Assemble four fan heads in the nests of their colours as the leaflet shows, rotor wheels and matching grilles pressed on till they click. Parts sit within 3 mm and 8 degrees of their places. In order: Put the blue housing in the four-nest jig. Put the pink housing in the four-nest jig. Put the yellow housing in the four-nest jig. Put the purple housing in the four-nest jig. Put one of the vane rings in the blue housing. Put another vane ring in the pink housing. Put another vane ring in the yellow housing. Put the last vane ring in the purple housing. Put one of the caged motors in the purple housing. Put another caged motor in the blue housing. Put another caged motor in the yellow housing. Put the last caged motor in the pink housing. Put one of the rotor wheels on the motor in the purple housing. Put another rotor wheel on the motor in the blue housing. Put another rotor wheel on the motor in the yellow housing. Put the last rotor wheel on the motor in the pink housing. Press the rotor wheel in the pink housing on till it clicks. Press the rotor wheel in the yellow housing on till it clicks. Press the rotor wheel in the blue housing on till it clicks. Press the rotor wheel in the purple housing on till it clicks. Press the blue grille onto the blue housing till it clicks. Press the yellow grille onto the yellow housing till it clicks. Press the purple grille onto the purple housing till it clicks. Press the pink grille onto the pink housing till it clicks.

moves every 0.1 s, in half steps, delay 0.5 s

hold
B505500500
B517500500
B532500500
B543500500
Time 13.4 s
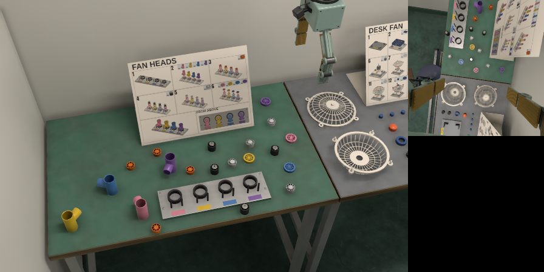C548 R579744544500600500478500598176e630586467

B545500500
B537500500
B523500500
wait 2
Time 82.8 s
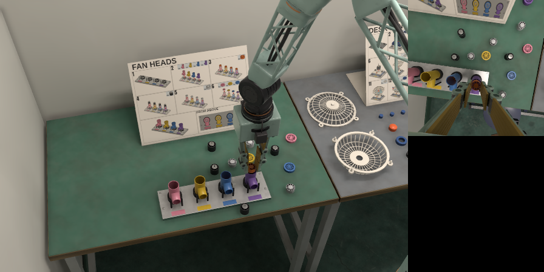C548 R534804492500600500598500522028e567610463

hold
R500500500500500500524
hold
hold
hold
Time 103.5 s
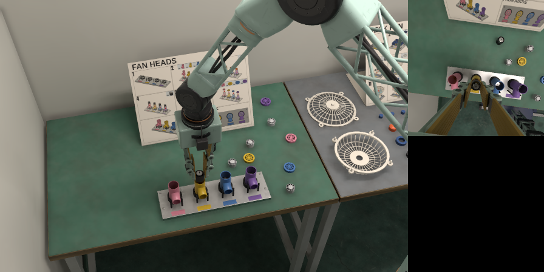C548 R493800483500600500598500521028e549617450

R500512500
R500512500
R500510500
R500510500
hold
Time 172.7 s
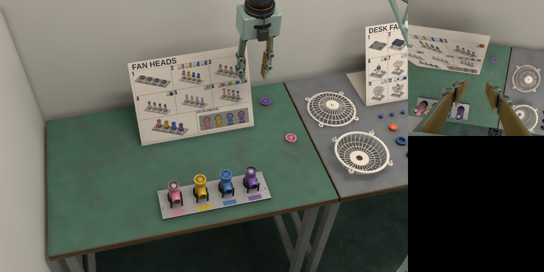C548 R541766565499600498598501522062e593610487

R517630532
R509626517
R503616508
R500598502
R500580500
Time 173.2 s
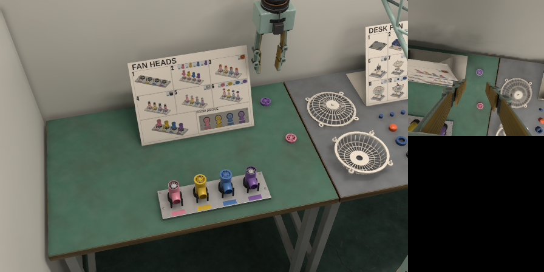C548 R555787587500600497598501522062e596629506

R500556498
R498536498
R498518498
hold
hold
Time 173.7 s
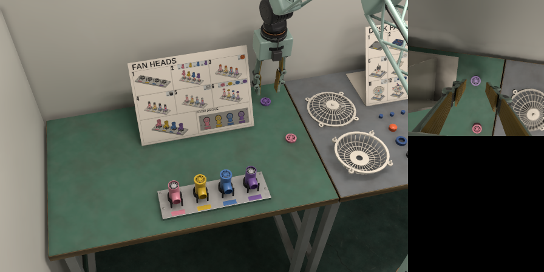C548 R556816590500600498598500522062e593647516

hold
R500502500
R500510500
R498516500
R498522498
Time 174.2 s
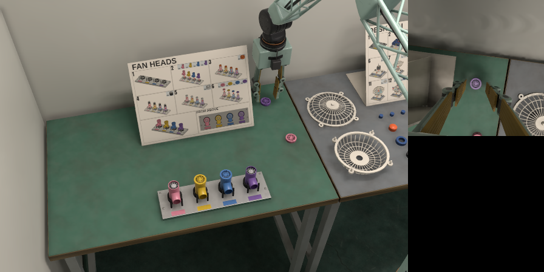C548 R556821590500600500598500522062e592650518

R498522498
R500518500
R500510502
R500504500
hold
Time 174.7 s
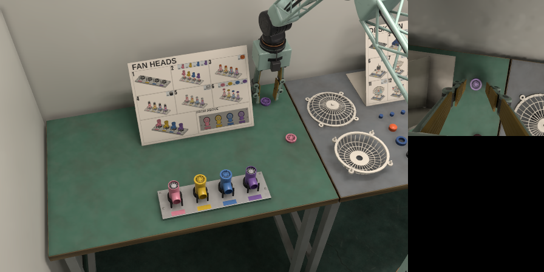C548 R556824590500600500598500522062e591652518

hold
hold
R500500500500500500467
hold
hold
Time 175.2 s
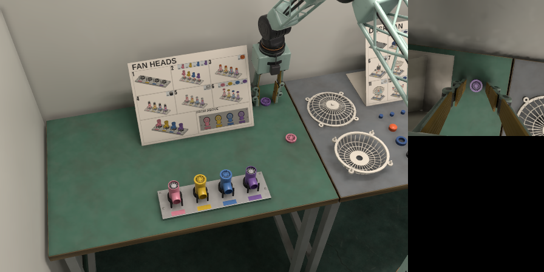C548 R556827589500600500598500522062e591654519

hold
hold
hold
R500492500
R500476500
R500450500
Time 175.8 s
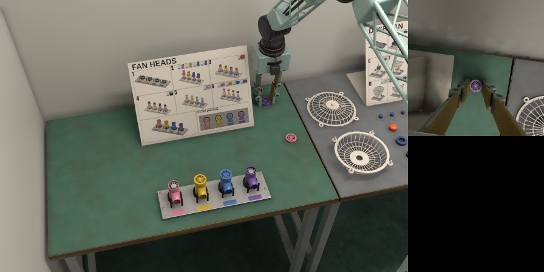C548 R556827589500600500598500522038e591654519

R500424500
R498402490
R494392473
R487400447
R481420418
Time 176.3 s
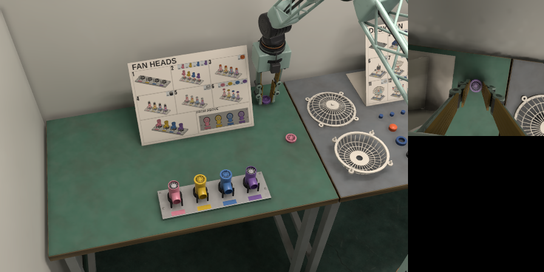C548 R556821590500600501598500522038e591650517

R477444396
R475464383
R472482377
R471494375
R473500375
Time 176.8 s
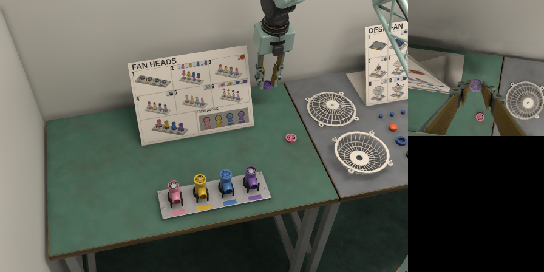C548 R553796579499600502598501521038e594628503

R473504375
R472510377
R471516375
R472520377
R474520379
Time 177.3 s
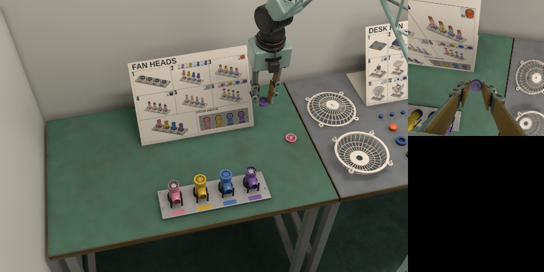C548 R546790546500600502598500521038e588612485

R475524386
R477526396
R482528416
R488528437
R491526459
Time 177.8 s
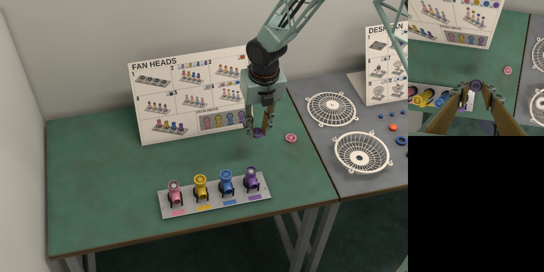C548 R539794513500600502598500521038e578606470

R496522478
R499514492
R500508500
hold
hold
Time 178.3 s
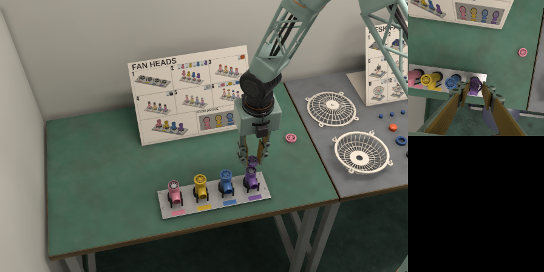C548 R534801493500600501598499522038e569607462

hold
R500502500
R500506500
R500510500
R500510500
